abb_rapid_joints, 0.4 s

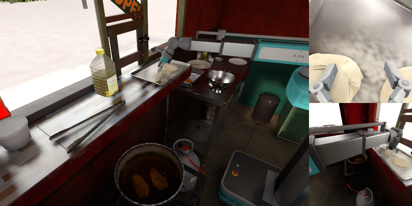R joints -17 144 144 8 -63 163, 859 280 1157, 39 26 -88, 54 -84 0, 70. Torso joints 830. Camera 271 1164 1628, 47 -67 -57, -82 -57 0
MoveAbsJ [-17.4,143.5,143.5,8.1,-63.1,162.8], vmax, fine, tool0;
g_MoveTo 69.8;
Set_torso [830.2];

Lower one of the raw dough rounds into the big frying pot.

MoveAbsJ [-16.8,125.1,125.0,12.7,-51.1,160.1], vmax, fine, tool0;
g_MoveTo 70.0;
